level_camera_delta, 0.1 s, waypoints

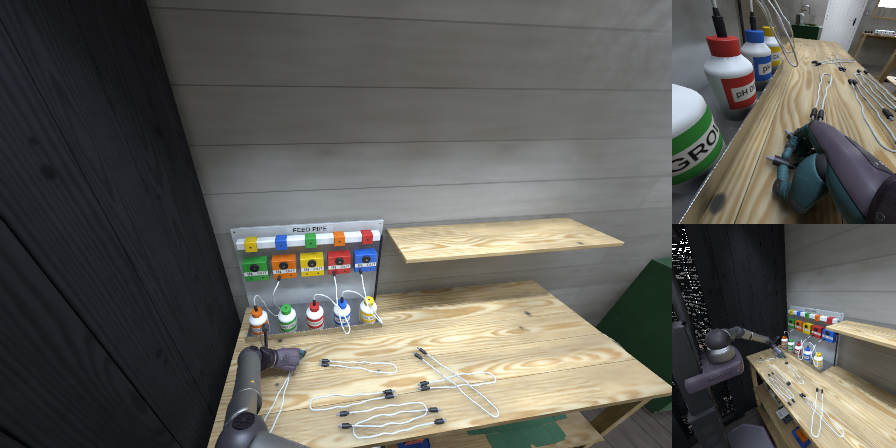R -177 929 575, 0 85 52, 100 -1 1, 1, tips 18 34 106, 19 57 108, 6 44 72, -10 40 64, -21 39 58. Base. Camera 928, 0 47 88, 100 0 0

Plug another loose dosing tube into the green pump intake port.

R499477500500501500499t503522486i504479485m500500495r500500496l501501497 B500500500
